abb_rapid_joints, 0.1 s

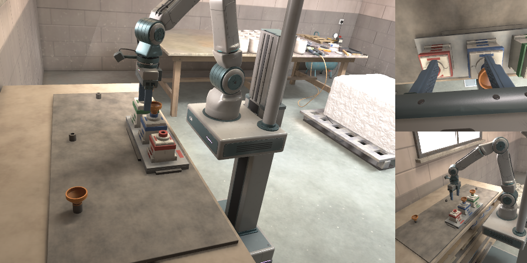R joints -5 10 21 115 -6 54 31, 443 167 200, 4 0 -100, -3 -100 0, 70. Torso joints 527. Base. Camera 698 1132 614, -38 -81 -45, -92 38 10
MoveAbsJ [-4.9,9.7,21.4,114.9,-5.9,54.0,31.2], vmax, fine, tool0;
g_MoveTo 70.3;
Set_torso [527.5];
Set_base [0.0,0.0,0.0];

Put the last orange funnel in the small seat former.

MoveAbsJ [-10.1,17.9,21.6,104.1,-10.8,55.7,38.4], vmax, fine, tool0;
